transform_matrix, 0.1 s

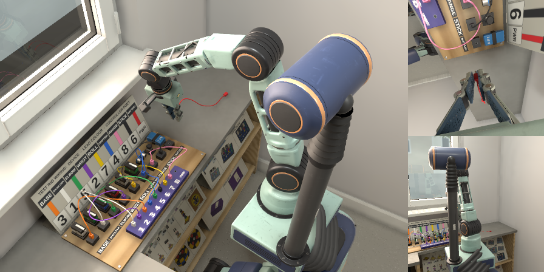R 465 -43 157, 3 -32 -95, 99 13 -1, 11. Base. Camera -216 727 1187, 40 -54 -74, -81 -59 0
matrix: -0.129 0.991 0.034 0.465 0.938 0.133 -0.320 -0.043 -0.321 -0.010 -0.947 0.157; gripper: 0.011
base: 0.000 0.000 0.000

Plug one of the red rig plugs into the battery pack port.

matrix: -0.111 0.992 0.058 0.471 0.877 0.126 -0.464 -0.021 -0.468 -0.001 -0.884 0.135; gripper: 0.000
